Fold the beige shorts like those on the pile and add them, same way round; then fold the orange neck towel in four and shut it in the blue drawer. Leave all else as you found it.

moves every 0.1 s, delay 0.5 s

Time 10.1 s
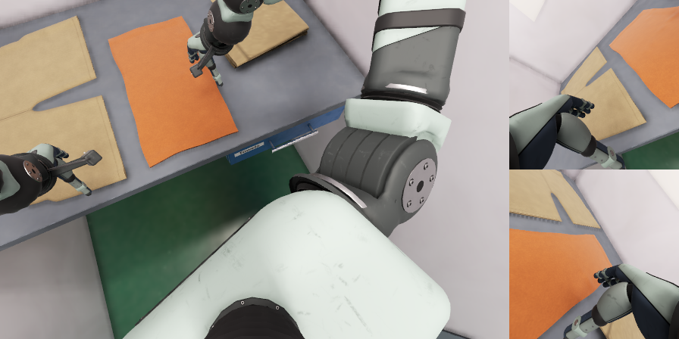C569 R471618361499600500431500573081t513490603i518589604m503590605r489590602e548534341 L413616293501600500569499428080t513510603i518411604m503411605r489410602e411520231 E457569

Re493491506 Le495494511
Re494492504 Le496496509
R501498499e495494503 Le497497506
Re497496502 Le498498504
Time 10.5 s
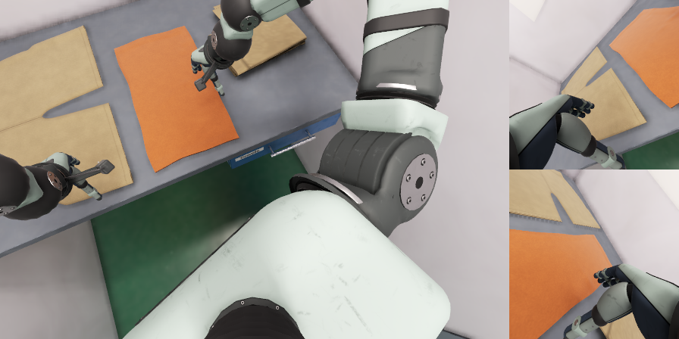C569 R471627360499600500431500573081t513490603i518589604m503590605r489590602e545538344 L413625293501600500569499428080t513510603i518411604m503411605r489410602e410525236 E457569

Re497498502 L500498499e498498503
Le498499502
hold
R500499498
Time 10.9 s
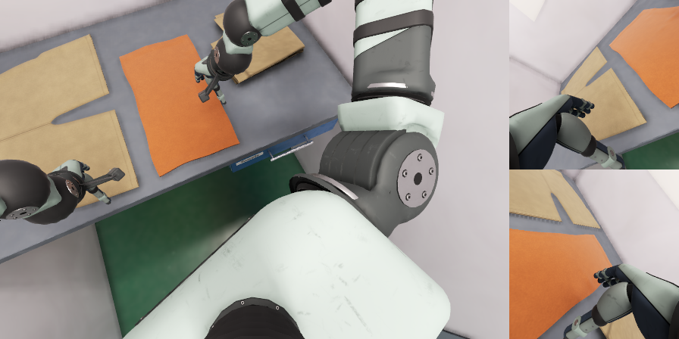C569 R471636360499600500431499573081t513490603i518589604m503590605r489590602e543543346 L413633293501600500569499428080t513510603i518411604m503411605r489410602e408531240 E457569

hold
hold
hold
E501499
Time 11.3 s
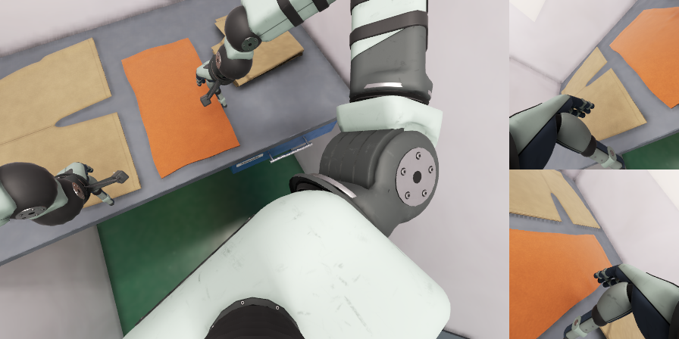C569 R471638360499600500431499573081t513490603i518589604m503590605r489590602e542544346 L413636293501600500569499428080t513510603i518411604m503411605r489410602e407533242 E457569

E516487
E544466
E574442
E591429
E586433
E560454
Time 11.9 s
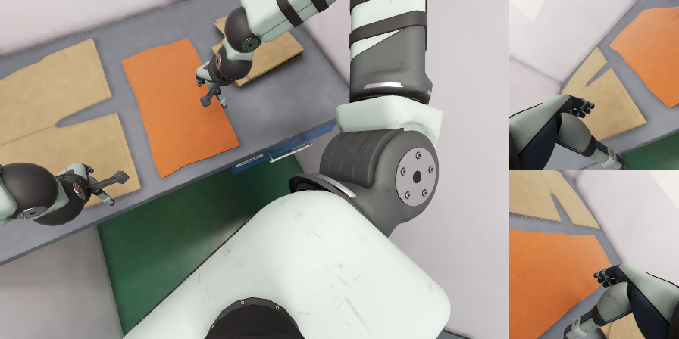C569 R471639360499600500431499573081t513490603i518589604m503590605r489590602e542545346 L413636293501600500569499428080t513510603i518411604m503411605r489410602e407533242 E457569

hold
hold
hold
hold
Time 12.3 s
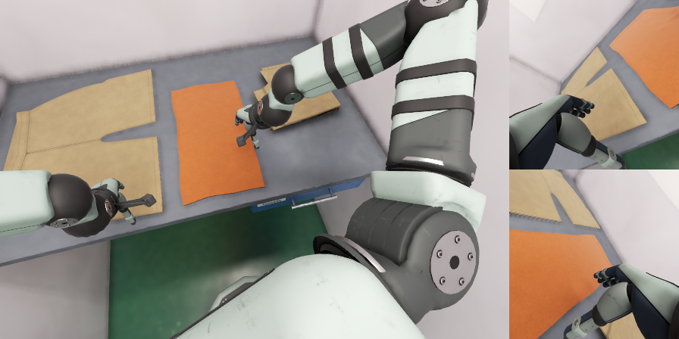C558 R501641361499600500451499587081t513490603i518589604m503590605r489590602e567547330 L428639309501600500550499413080t513510603i518411604m503411605r489410602e411535261 E471558

hold
hold
hold
B502506500
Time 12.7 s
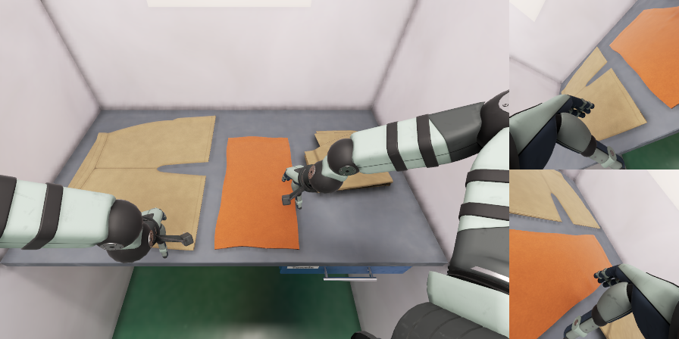C549 R527644356499600500470499595081t513490603i518589604m503590605r489590602e585550313 L445642320500600500531499405080t513510603i518411604m503411605r489410602e418538277 E483549

B507517500
B513530500
L494501499 B518541500
B521550501
B524556501
B525558500
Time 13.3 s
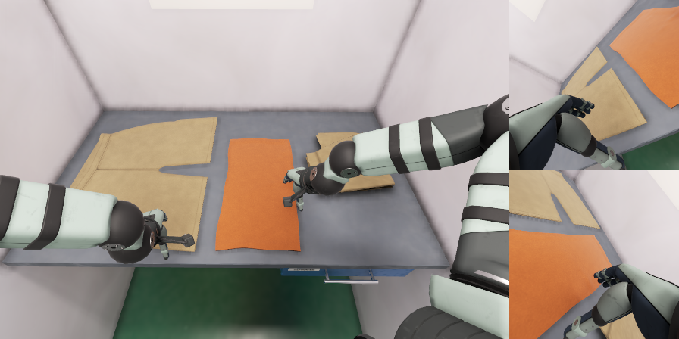C549 R527644356499600500470499595081t513490603i518589604m503590605r489590602e584550312 L445642320500600500531499405080t513510603i518411604m503411605r489410602e418538277 E483549

B524557500
B522553500
B519546500
B515536500
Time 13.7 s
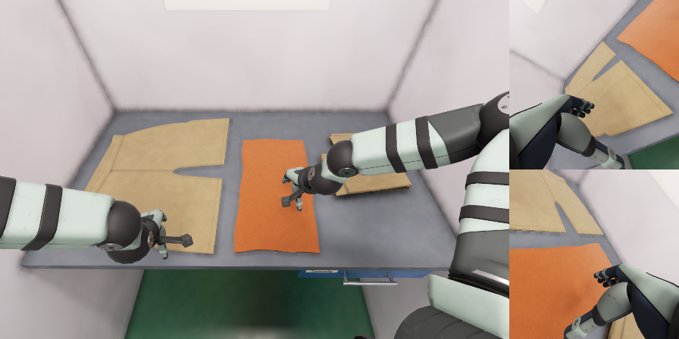C549 R526644356500600500470499595081t513490603i518589604m503590605r489590602e583550313 L444642320501600499531499405080t513510603i518411604m503411605r489410602e417538277 E483549

B510524500
B505511500
hold
hold
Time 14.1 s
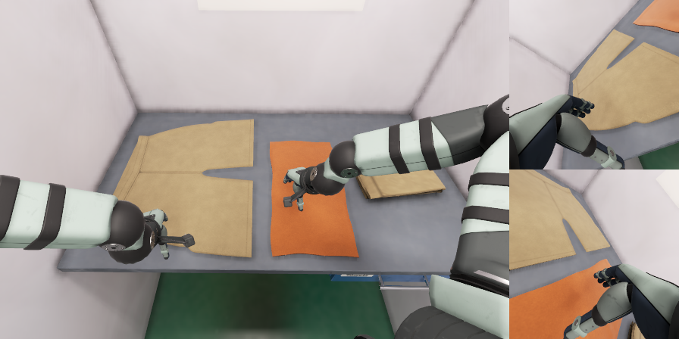C549 R528644356500600500470499595081t513490603i518589604m503590605r489590602e586550312 L446642320501600500531499405080t513510603i518411604m503411605r489410602e419538277 E483549

hold
hold
hold
hold
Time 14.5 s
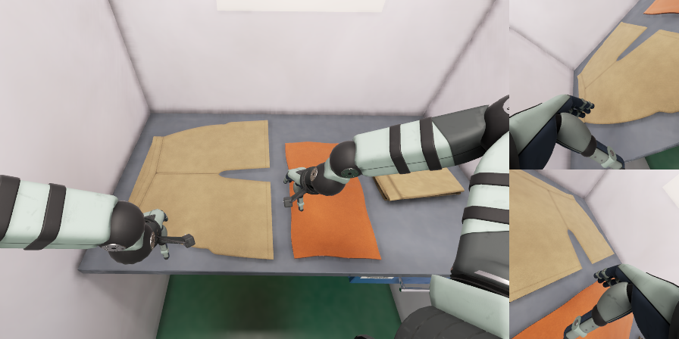C549 R529644355500600501470500595081t513490603i518589604m503590605r489590602e588550312 L447642320501600500531499405080t513510603i518411604m503411605r489410602e421538277 E483549

hold
hold
R496499494500501500500t500501500i500499500m500499500r500499500 L495499503500501500500t500499500i500501500m500501500r500502500
R489499490500502500500t500504501i500496501m500495500r500495500 L487500508500502500500t500496501i500504501m500505500r500505500
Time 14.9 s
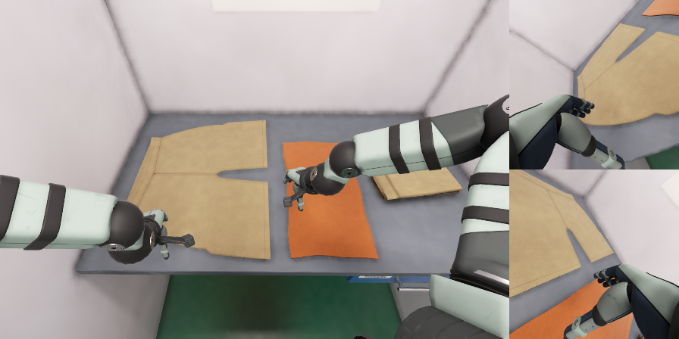C549 R527644356499600501470499595081t513490603i518589604m503590605r489590602e584550312 L445641320500600500530500405080t513510603i518411604m503411605r489410602e418538277 E483549

R482500485500504500500t500508501i500492501m500492500r500492500 L478501513500503500500t500492501i500508501m500508500r500508500
R478502481500505499500t500510501i500490501m500489500r500490500 L474502517500505500500t500490501i500510501m500511500r500510500
R476503478500505499500t500511500i500489500m500489500r500489500 L471504520500506500500t500489500i500511500m500511500r500511500
R475505477500506500500t500511500i500489500m500489500r500489500 L471506522501506500500t500489500i500510500m500511500r500511500
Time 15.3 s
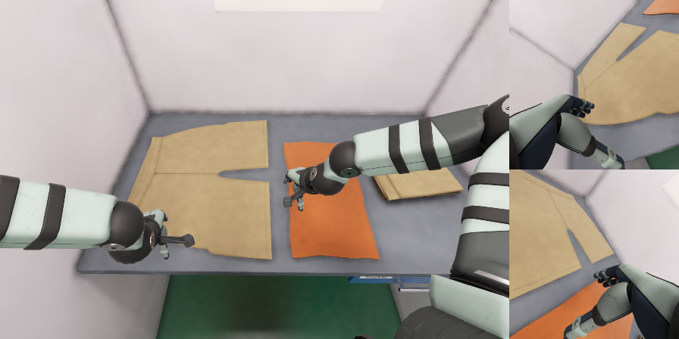C549 R527644356499600500470499595081t513490603i518589604m503590605r489590602e585550312 L446642320501600500531499405080t513510603i518411604m503411605r489410602e419538277 E483549

R476507477501507500500t500503500i500499500m500499500r500494500 L472507522501506500500t500497500i500501500m500501500r500506500
R478508479501507500500t501519499i500490500m500494500r500494500 L473509520501507500500t501481499i500510500m500506500r500506500
R479509480500506500500t500503500i500498500m500498500r500499500 L474510520501507500500t500497500i500502500m500502500r500501500
R480510482500507500500t500503500i500497500m500495500r500497500e457509505 L476512519500506500500t500497500i500503500m500505500r500503500
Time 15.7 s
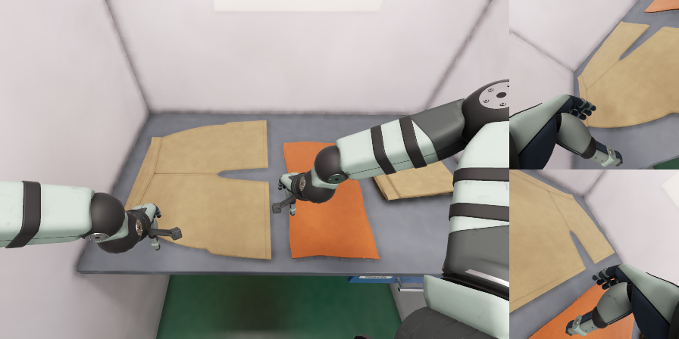C549 R521644350500600500475500597072t513497605i518581606m503582605r490582602e577548316 L438642326500600499526499404072t513503605i518419606m503418605r490418602e411540274 E483549

R483512483500507500500i500500499m500497500e459512503 L479513518500506500500i500500499m500503500
R485513484500507500500i500499500e461514501 L481514517501506500500i500501500
R486514486500506500500i500499500e466516500 L482515515501506500500
R488516487500505500500 L484516514500505500500
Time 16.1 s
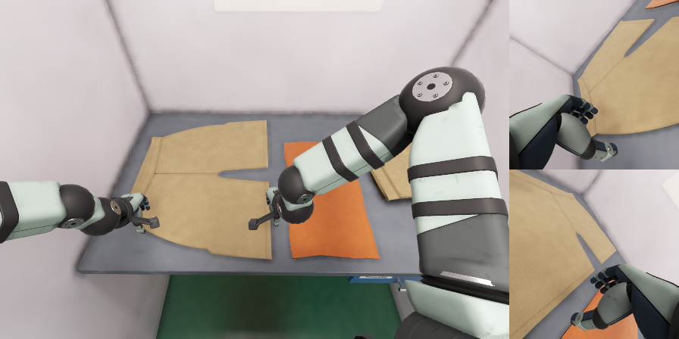C549 R512647341500600501484499599054t513507605i518573606m503574605r490572602e558547320 L426646335500600500517500401054t513493605i518427606m503426605r490428602e404545271 E483549

R490521488500503500500 L486521514500504500500
R491525490500503500500 L488525513501503500500
R493525492 L490526511501503500500
R495522493500502500500 L493523508
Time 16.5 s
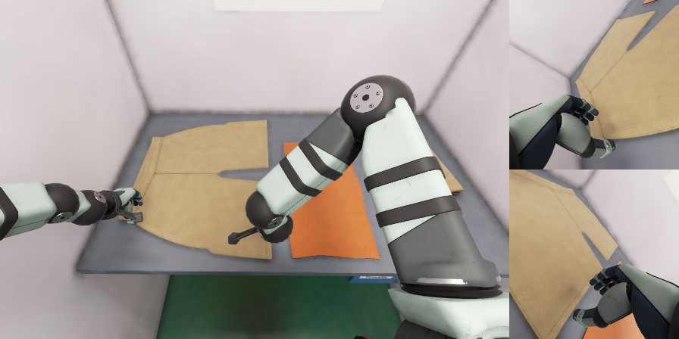C549 R504653334500600500493500600046t513510605i518569605m503569605r490570602e540551321 L417652343500600500508500400046t513490605i518431605m503431605r490430602e401552272 E483549

R497517495 L496517505500502500500
R499511496501501500500 L498512503
R500505498
L501501499
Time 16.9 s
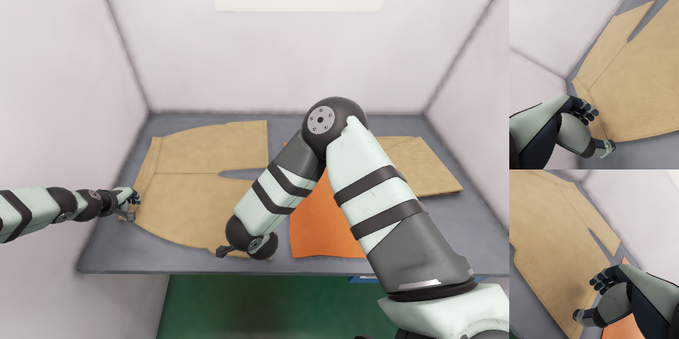C549 R499661329500600500499500600046t513510605i518569605m503569605r490570602e529559321 L410661349500600500502500400046t513490605i518431606m503431605r490431602e402561275 E483549

L501499499
hold
hold
hold
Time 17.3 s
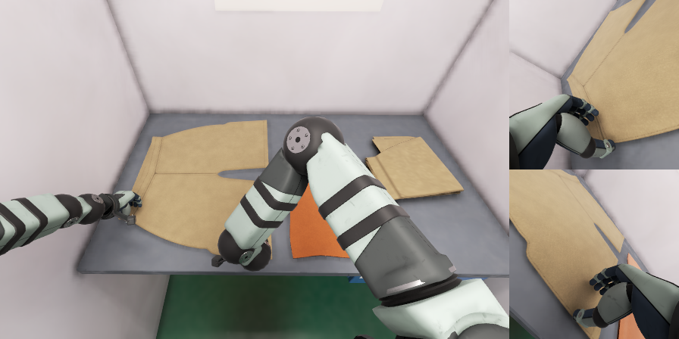C549 R497669327500600500501500600046t513510605i518569605m503569605r490569602e523566320 L407669352500600500499500400046t513490605i518431606m503431605r490431602e403569278 E483549

R501499498 L502498499
R502499498
hold
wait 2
R501501499 L501501499
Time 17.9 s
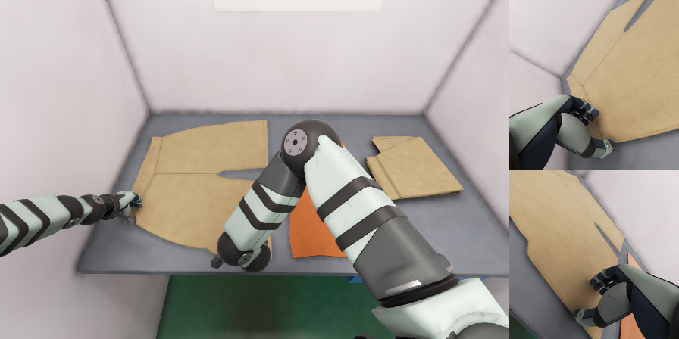C549 R497669327500600500501500600046t513510605i518569605m503569605r490569602e523567320 L407669352500600500499500400046t513490605i518431606m503431605r490431602e403570278 E483549

R501504499 L501504499
R501506499 L501505499
R501506499 L501505499
R501505499 L501505499
R501505499 L501504499
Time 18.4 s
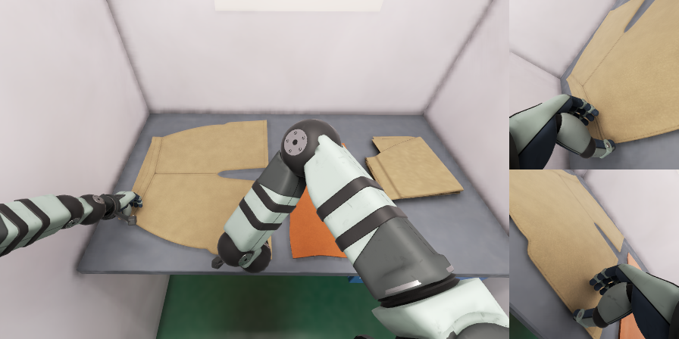C549 R497669327500600500501500600046t513510605i518569605m503569605r490569602e523567320 L408669352500600500499500400046t513490605i518431606m503431605r490431602e403569278 E483549

L501502499
hold
hold
hold
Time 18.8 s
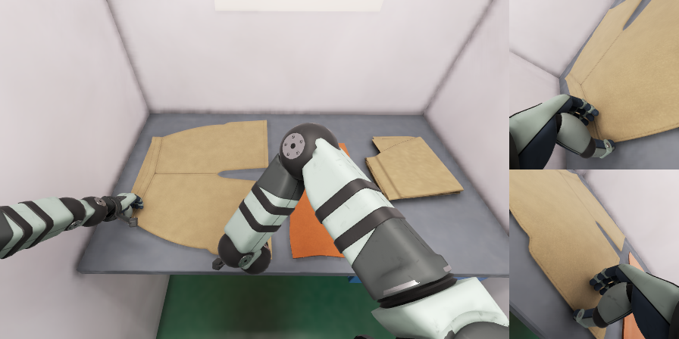C549 R497672327500600500501499600046t513510605i518569605m503569605r490569602e523569320 L408672352500600500499500400046t513490605i518431606m504431605r490431602e404571278 E483549

R500501499i500501500 L501500499
R500502499 L501501499
R501503499 L501502499
R501504499
hold
L501500500
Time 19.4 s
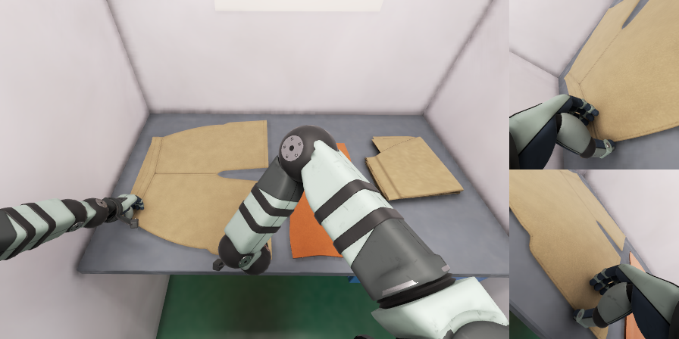C549 R497673327500600501501499600046t513510605i518568605m503569605r490569602e522570320 L408673352500600500499500400046t513490605i518431606m503431605r490431602e404573279 E483549

Rm500501501
hold
Rt500501500i500499500m500499501r500498500 L501500499t500499500i500502500m500502500r500502500
Rt500505500i500495500m500495500r500495500 L501501499501500500500t500496500i500505500m500505500r500505500
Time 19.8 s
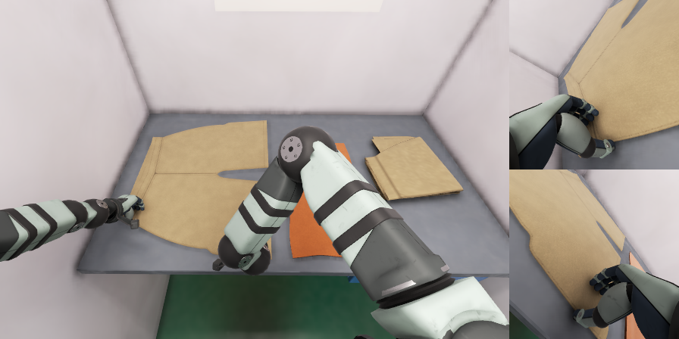C549 R497673328500600501501499600046t513510605i517568605m503568605r490569602e522570320 L407674353500600500499500400046t513490605i518431606m503431605r490431602e404573279 E483549

R501504498500500500500 L501501499502500500500
R501504497501500500500i500495500m500495500r500495500 L501502499503500500500t500496500i500505500m500505500r500505500
R501504497501500500500t500505500i500495500m500495500r500495500 L500502498503500500500t500496500i500506500m500505500r500505500
Ri500495500m500495500r500495500 L500502498t500496500i500506500m500505500r500505500
Rt500504500i500495500m500495500r500495500 Lt499496500i500506500m500505500r500505500
Rt500505500i500495500m500495500r500495500 Lt499495500i500506500m500505500r500505500
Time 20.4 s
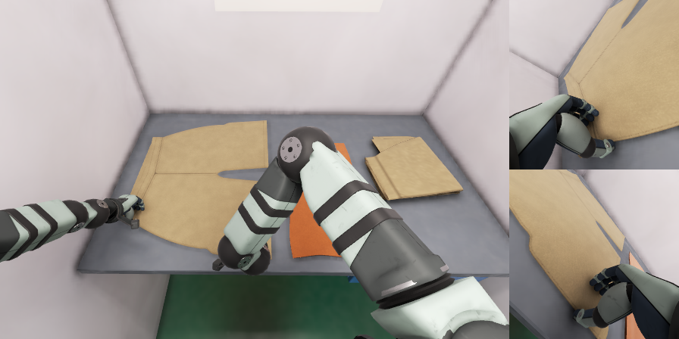C549 R497673328500600502501498600045t513510605i517568605m503568605r490569602e522570320 L408674353500600500499500400045t513490605i518432606m503432605r490431602e404574279 E483549

Ri500495500m500495500r500495500 Li500506500m500505500r500505500
Ri500495500m500495500r500495500 Lt499494500i500507500m500505500r500505500
Rt500506500i500494500m500495500r500495500 Lt500493500i500507500m500505500r500505500
Rt501507500i500494500m500495500r500495500 Li500507500m500506500r500505500
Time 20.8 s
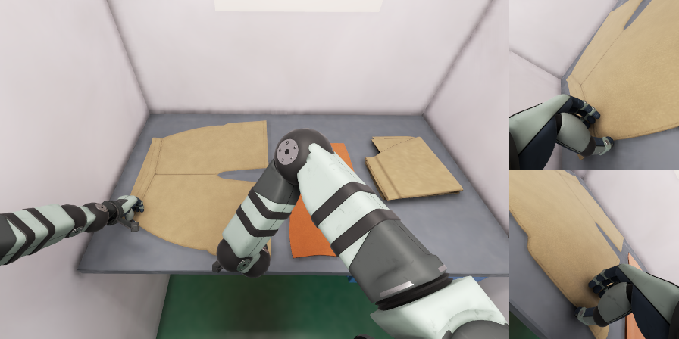C549 R497673328500600503501497600036t512514605i517563605m503562605r490562602e521571320 L407674353500600505499505400034t513485605i518439606m503438605r490439602e403574279 E483549

Rt501508500i500494500m500495500r500495500 Lt500493499i500508499m500506499r500505500
R502505499t501508500i500494500m500495500r500495500 Lt500493499i500508499m500506500r500505500
Rt500509500i500493500m500495500r500495500 Lt500493500i500508499m500505500r500505500
Rt500510499i500493499m500495500r500494500 Li500507499m500505500r500505500
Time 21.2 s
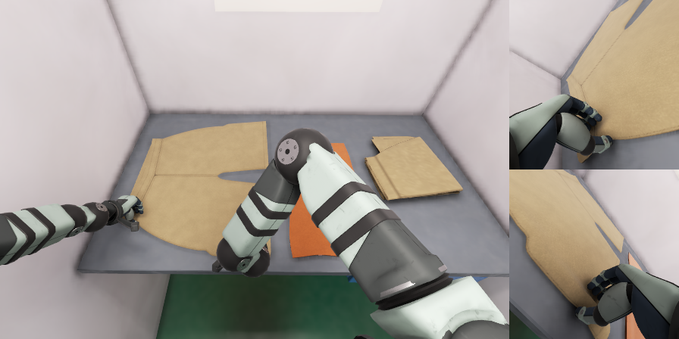C549 R497673328500600503501497600031t512514605i517558605m503558605r490556602e521571320 L407674353500600504499504400026t513483605i518445606m504443605r490444602e403574279 E483549

Rt500510499i500492499m500494500r500494500 Lt499495500i500507498m500505500r500506500
Rt500510499i500492499m500494500r500494500 Lt499493499i500506498m500505500r500506500
Rm500494500r500494500 Lt499492499m500505500r500506500
Rt501508499i500498499 Lt499496499m500506500r500506499
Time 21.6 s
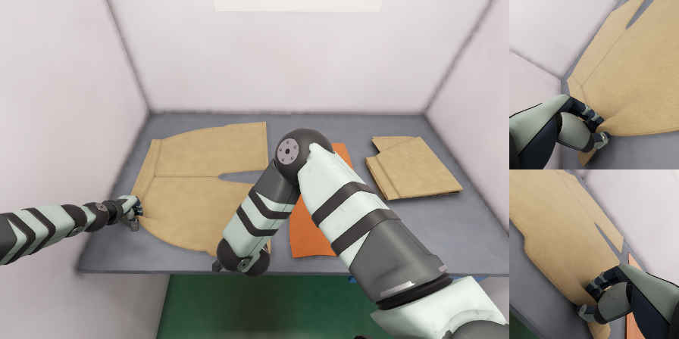C549 R497673328500600503501497600023t512517605i517553606m503553605r490550602e521571320 L407674353500600505499505400013t513477605i518453606m504449605r490450602e403574279 E483549

Rt501513496i500493497m500496498 Lm500506500
Rt503530488i499483493m501491496 Lt500487496i499505498m500503498
Rt506541477i498476488m501487493 Lt502471488i498513494m500506495
Rt507541474i498475486m501488493 Lt505458477i497521489m501510493
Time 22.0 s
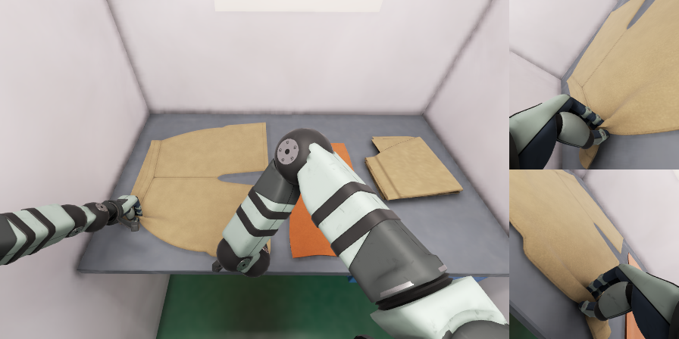C549 R497673328500600504501496600010t512524605i517546606m503547606r490543603e520571320 L407674353500600505499505400005t513474605i518458605m504454606r489456603e403574279 E483549

Rt507540475i498476486 Lt506457473i497524486m501511493
R502504498500500500500
Lt506459473i497526485
Rt507540475i497475486m501488494 Lm501512493
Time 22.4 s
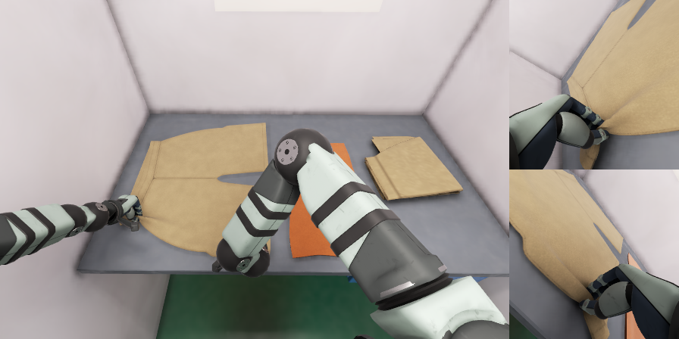C549 R497673328500600504501496600003t512529605i518544605m503544605r490539603e520571320 L407674353500600505499505400002t513474605i518459605m503458606r489461602e403574279 E483549

hold
hold
Rt507541474i497475485m503488494 Lt506459473
hold
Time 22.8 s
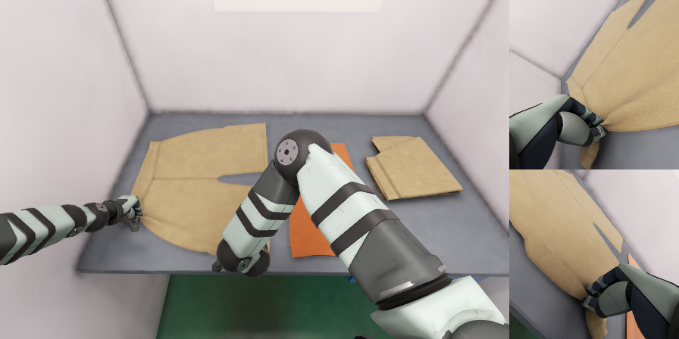C549 R497673328500600504501496600000t512530604i518542605m504543604r490539603e520571320 L408674353500600505499505400000t513469605i518457606m503458605r489462602e403574279 E483549

hold
hold
hold
hold
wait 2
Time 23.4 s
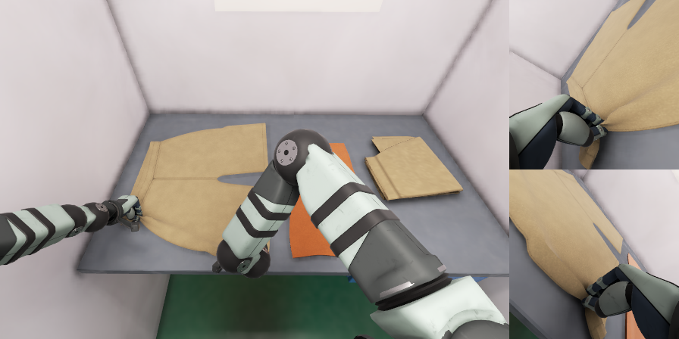C549 R497673328500600504501496600000t512531604i518542605m502542605r490539603e520571320 L408674353501600505499505400000t514469605i518457606m504458605r489462602e403574279 E483549

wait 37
R501501499 L500500499
R502496499 L500497499
R501489500m502487493 L500493499
R501483499 L500487499
R501478499e498476496 L500483499
R502476499e500473496 L501483499
R501476501e503476497 L501483499e498491497
R501477501 L501483500499500501500e498490496
R501477502 L501483500
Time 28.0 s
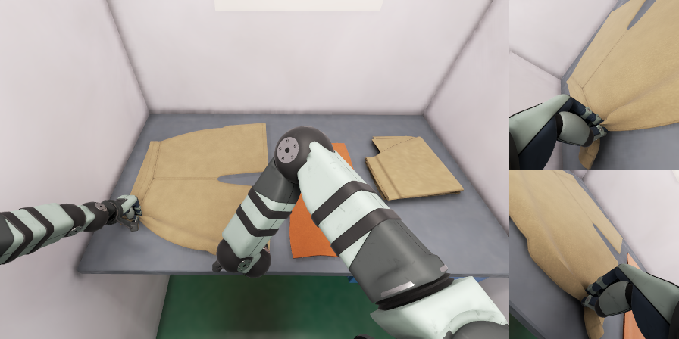C549 R497671327500600503501497600000t512531604i518542605m503542605r490539603e521569319 L408673352500600504499504400000t514469605i518457606m504459605r489462602e403573277 E483549

R501476502 L501482500
R501476503499501500500 L501483500499500500500
R501477503 L501483501
R502477504499500500500 L501483501
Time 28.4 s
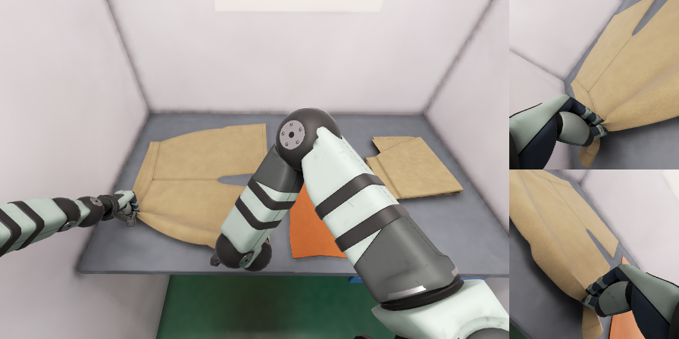C549 R497662328500600504501496600000t512532604i518542606m504543605r490539603e521559318 L408667352500600504499504400000t514469605i518457606m504459604r489462602e402568276 E483549

R501477505 L501483501499500500500
R501477506 L501483501
R501477507499500500500 L501483502
R502477507 L501483502
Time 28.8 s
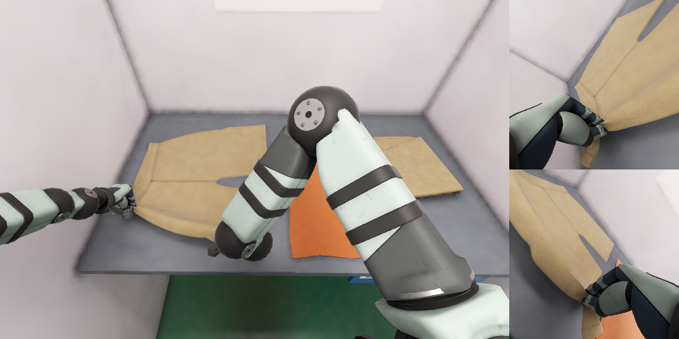C549 R497652329500600503501497600000t512532604i518542606m504543605r490539603e524550316 L408660353500600503499503400000t514469605i518457606m504459604r489462602e401563275 E483549

R502477508 L501483502499500500500
R501478508499500501500e519490498 L501482503
R501478509e519491498 L501483503
R502481509e515492497 L501485502
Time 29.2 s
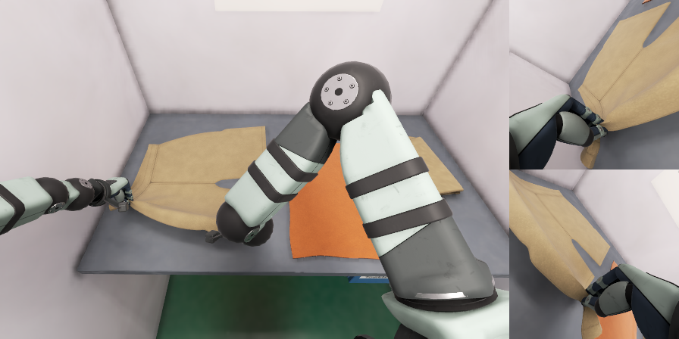C549 R497643331500600502501498600000t512532604i518542606m504543605r490539603e530542315 L408653354500600502499502400000t514469605i518457606m504459604r489462602e402558274 E483549

R501483508e511494497 L501487502499500500500
R500487505 L501490501
R501492503 L501493501
R501496501
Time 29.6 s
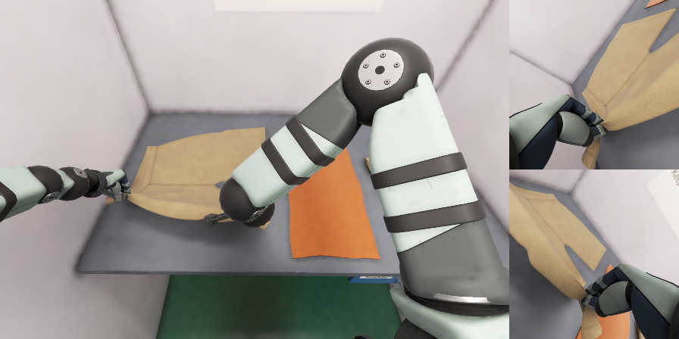C549 R497633335500600501501499600000t512532604i518542606m504543605r490539603e538536313 L408646355500600501499501400000t514469605i518457606m504459604r489462602e402554273 E483549

R501498500
hold
hold
hold
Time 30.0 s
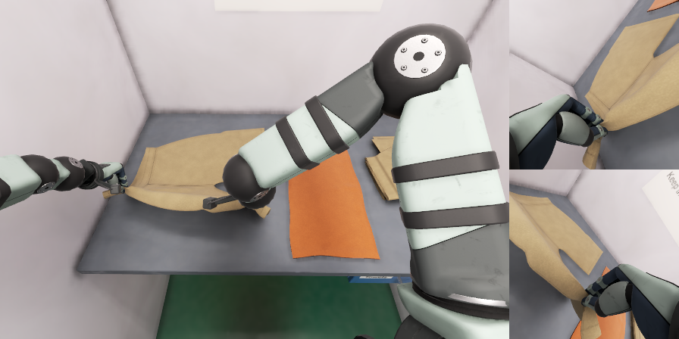C549 R497626339500600500501500600000t512532604i518542606m504543605r490539603e543532312 L407641356500600500499500400000t514469605i518457606m504459604r489462602e403551273 E483549

hold
hold
R501500498 L500499498
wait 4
B503499500
B511497500
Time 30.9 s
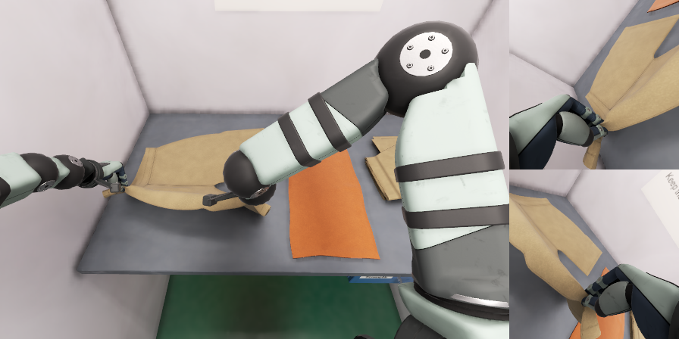C549 R497625339500600501501499600000t512532604i518542606m504543605r490539603e543532312 L408640357500600500499500400000t514469605i518457606m504459604r489462602e403551273 E483549

R501500500499500500500 B522493500
B532490500
B540487500
B545486499
B545486499
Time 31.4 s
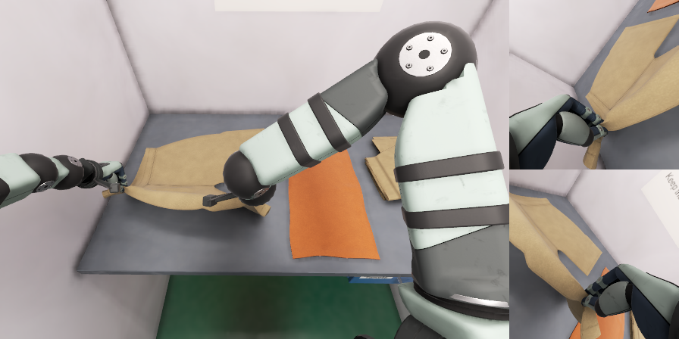C549 R497625339500600501501499600000t512532604i518542606m504543605r490539603e543532312 L407640357500600500499500400000t514469605i518457606m504459604r489462602e403551273 E483549

L501497497 B542487500
R501497495 B535489500
R501497495501500500500 B526492500
B514495500
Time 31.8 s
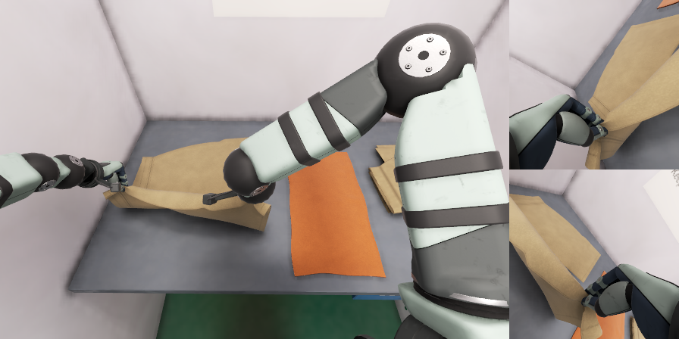C549 R497626340500600500501500600000t512532604i518542606m504543605r490539603e544532310 L408641357500600500499500400000t514469605i518457606m504459604r489462602e404552272 E483549

hold
hold
hold
hold
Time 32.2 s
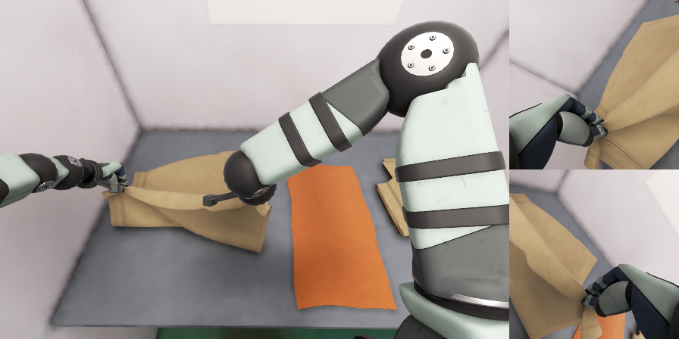C549 R498626338500600500501501600000t512532604i518542606m504543605r490539603e544532309 L408641356500600500499500400000t514469605i518457606m504459604r489462602e403551270 E483549

hold
hold
hold
hold
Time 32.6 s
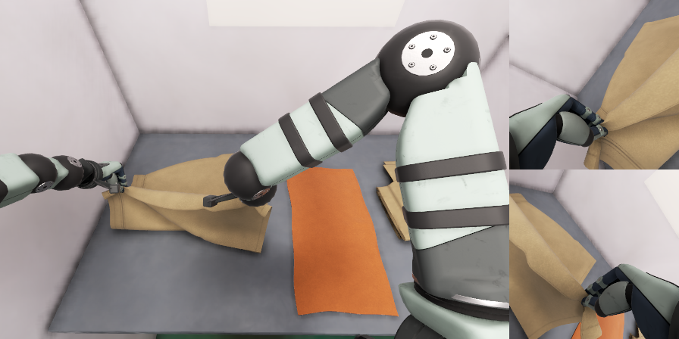C549 R498625339500600500501500600000t512532604i518542606m504543605r490539603e543531312 L408640356500600500499500400000t514469605i518457606m504459604r489462602e403550273 E483549

hold
hold
hold
hold
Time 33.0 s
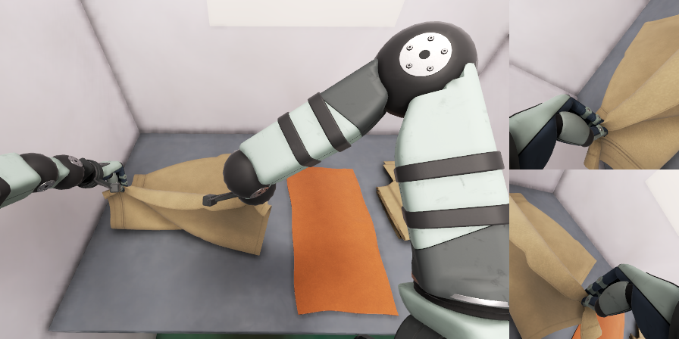C549 R498626339500600500501500600000t512532604i518542606m504543605r490539603e543532311 L408641356500600500499500400000t514469605i518457606m504459604r489462602e403551273 E483549

hold
hold
hold
hold
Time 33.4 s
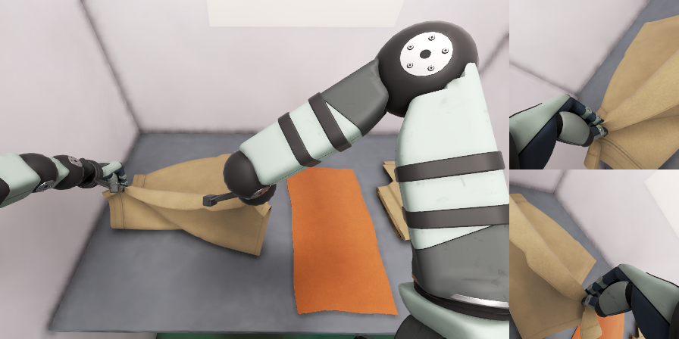C549 R498625339500600500501500600000t512532604i518542606m504543605r490539603e543532312 L407640357500600500499500400000t514469605i518457606m504459604r489462602e403551273 E483549

R501495501 L501499500
R500490505 L500499502
R500484508 L500499504501500500500
R500480511 L500498505502500500500
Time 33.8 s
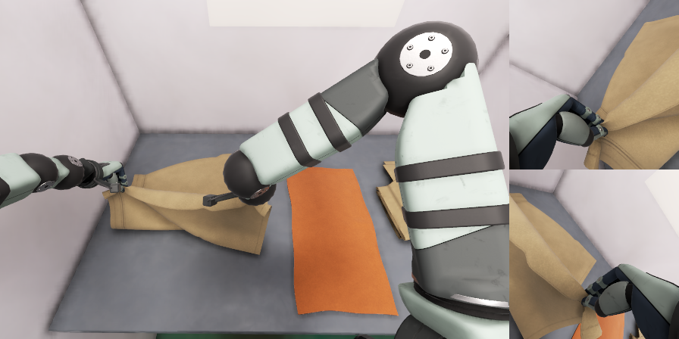C549 R498626339500600500501500600000t512532604i518542606m504543605r490539603e543532312 L408640356500600500499500400000t514469605i518457606m504459604r489462602e403551273 E483549

R499478514 L500498506
R499480516 L500498507502500500500
R500484518 L500499508
R500489519 L499499507502500501500
